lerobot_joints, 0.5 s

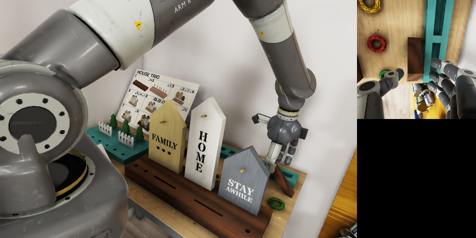R joints 0 50 -5 84 -3 46 -34, 730 -28 95, 13 3 -99, 97 21 14, 57, tips 0 -41 176, 30 39 178, 0 40 178, -30 39 178. Torso joints 801. Base. Camera 41 -315 492, 60 71 -38, 78 -62 8
{"j1.pos": 0.4, "j2.pos": 49.5, "j3.pos": -4.5, "j4.pos": 83.6, "j5.pos": -3.0, "j6.pos": 46.2, "j7.pos": -33.8, "grip.pos": 38, "thumb_x.pos": 0.0, "thumb_y.pos": -41.1, "thumb_z.pos": 176.1, "index_x.pos": 30.3, "index_y.pos": 39.2, "index_z.pos": 178.3, "middle_x.pos": 0.0, "middle_y.pos": 39.5, "middle_z.pos": 178.0, "ring_x.pos": -30.3, "ring_y.pos": 39.3, "ring_z.pos": 178.2, "t1.pos": 801.2, "forward.pos": 0.0, "left.pos": 0.0, "turn_left.pos": 0.0}

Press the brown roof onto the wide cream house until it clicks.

{"j1.pos": 0.7, "j2.pos": 51.8, "j3.pos": -4.1, "j4.pos": 83.6, "j5.pos": -2.1, "j6.pos": 43.4, "j7.pos": -33.3, "grip.pos": 28, "thumb_x.pos": 0.0, "thumb_y.pos": -32.5, "thumb_z.pos": 176.2, "index_x.pos": 30.3, "index_y.pos": 30.1, "index_z.pos": 178.3, "middle_x.pos": 0.0, "middle_y.pos": 32.0, "middle_z.pos": 178.1, "ring_x.pos": -30.3, "ring_y.pos": 31.8, "ring_z.pos": 178.2, "t1.pos": 801.3, "forward.pos": -0.1, "left.pos": 0.0, "turn_left.pos": 0.0}
